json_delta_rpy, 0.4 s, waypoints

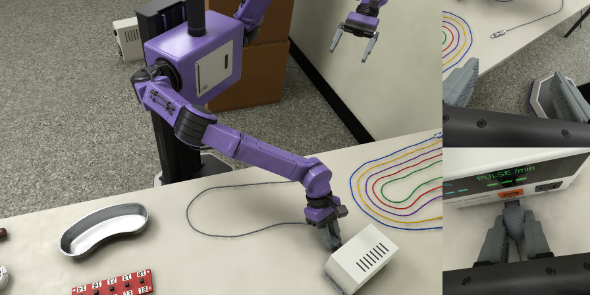R 742 -214 823, 55 -15 -82, -26 -97 0, 24. L 494 240 1111, 10 -75 -65, -99 -15 3, 94. Base. Camera 782 -755 1672, -44 53 -73, 77 64 0

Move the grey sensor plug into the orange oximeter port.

{"right": {"position": {"x": 6.0, "y": -2.0, "z": 1.6}, "rotation": {"roll": 0.7, "pitch": 4.4, "yaw": -0.5}, "grip": 0.00}, "left": {"position": {"x": -0.5, "y": -0.5, "z": -0.1}}, "base": {"forward": 0.4, "left": 0.0, "turn_left": 0.0}}
